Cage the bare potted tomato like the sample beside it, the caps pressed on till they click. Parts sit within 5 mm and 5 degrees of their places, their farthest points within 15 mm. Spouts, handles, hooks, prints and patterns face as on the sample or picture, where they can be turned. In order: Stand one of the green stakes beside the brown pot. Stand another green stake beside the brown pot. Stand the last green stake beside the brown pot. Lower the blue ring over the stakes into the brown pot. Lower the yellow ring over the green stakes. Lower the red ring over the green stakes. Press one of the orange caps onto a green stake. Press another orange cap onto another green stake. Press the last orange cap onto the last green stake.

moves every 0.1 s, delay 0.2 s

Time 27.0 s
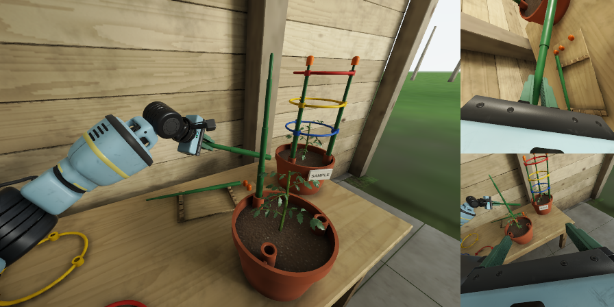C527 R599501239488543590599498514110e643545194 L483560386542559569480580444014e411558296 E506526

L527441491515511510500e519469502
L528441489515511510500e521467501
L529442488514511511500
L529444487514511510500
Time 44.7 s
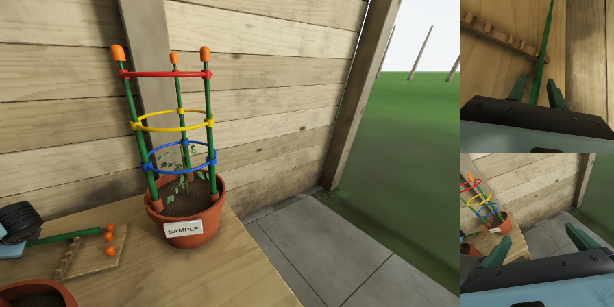C527 R599501239488543590599498514110e643545194 L330627334434573518473454585040e360564252 E506526

hold
hold
hold
hold
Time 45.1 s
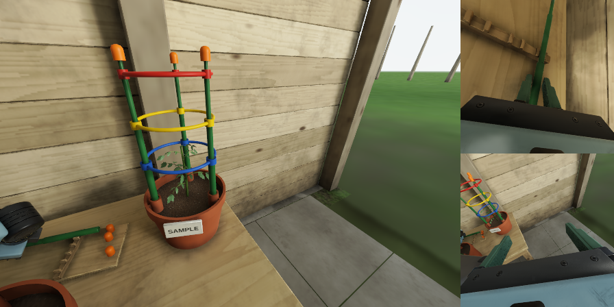C527 R599500239488543590599498514110e643545194 L331627335434573518473454585016e360564252 E506526

L500500500
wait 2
L500489500
L499476500501501502500
L497462500504505505500
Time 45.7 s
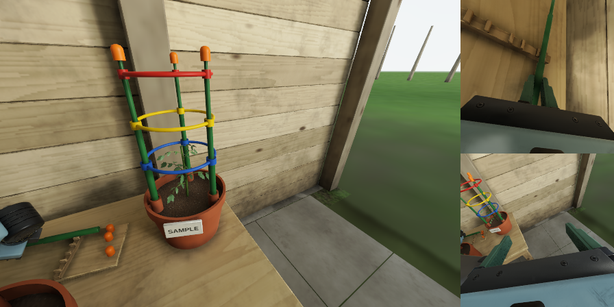C527 R599500239488543590599498514110e643545194 L331627335434573518473454585014e360564252 E506526

L496453501507509509500
L495452502509512514500
L495455504512515517500
L495459504513517519500
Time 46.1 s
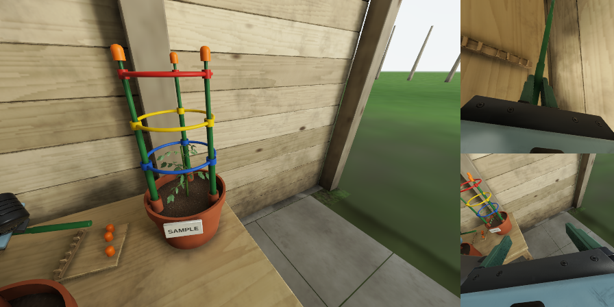C527 R599500239488543590599498514110e643545194 L329610335429564529486446583014e357560246 E506526

L497462504513518519500
L500466505513518519500
L501467505513518519500
L504468506513518519500
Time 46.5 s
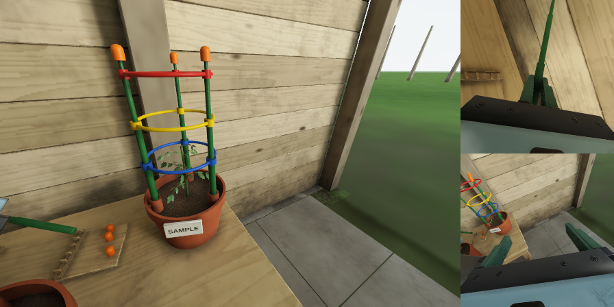C527 R599500239488543590599498514110e643545194 L328592336426534557523433570014e353556233 E506526

L507467508513518520500
L512467511513517520500
L516467513512517520500
L524469517512518520500
